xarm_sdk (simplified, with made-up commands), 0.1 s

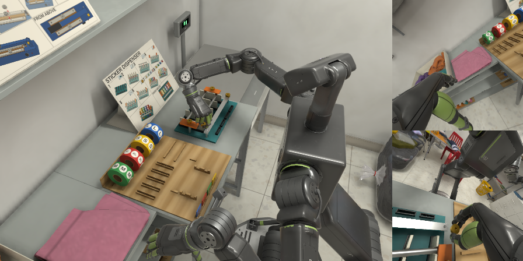R 437 -208 879, 0 1 -100, -87 50 1, 17, tips 15 30 125, 24 62 127, 6 61 125, -11 43 56, -22 42 51. L 311 439 1019, -1 0 -100, -100 0 1, 96, tips 15 12 123, 21 -106 124, 4 -106 125, -13 -107 122, -28 -104 102. Base. Camera 147 783 1792, 23 -70 -68, -95 -31 0
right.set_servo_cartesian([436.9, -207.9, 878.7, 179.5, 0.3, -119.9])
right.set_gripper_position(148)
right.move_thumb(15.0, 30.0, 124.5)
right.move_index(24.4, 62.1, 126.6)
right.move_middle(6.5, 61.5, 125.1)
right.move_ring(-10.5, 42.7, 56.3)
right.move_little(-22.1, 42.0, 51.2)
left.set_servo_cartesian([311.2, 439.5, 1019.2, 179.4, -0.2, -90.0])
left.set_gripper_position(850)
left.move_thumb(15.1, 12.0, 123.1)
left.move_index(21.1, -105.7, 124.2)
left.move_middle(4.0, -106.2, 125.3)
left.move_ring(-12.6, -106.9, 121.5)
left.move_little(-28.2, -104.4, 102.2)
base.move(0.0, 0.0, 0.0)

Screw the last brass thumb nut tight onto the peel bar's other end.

right.set_servo_cartesian([426.7, -212.6, 878.1, 179.4, 0.3, -104.4])
right.set_gripper_position(15)
right.move_thumb(16.8, 40.7, 121.7)
right.move_index(22.9, 54.3, 124.0)
right.move_middle(6.1, 59.2, 124.2)
right.move_ring(-10.2, 42.9, 56.3)
right.move_little(-21.7, 42.1, 51.3)
left.set_servo_cartesian([311.1, 439.6, 1019.2, 179.5, -0.1, -90.0])
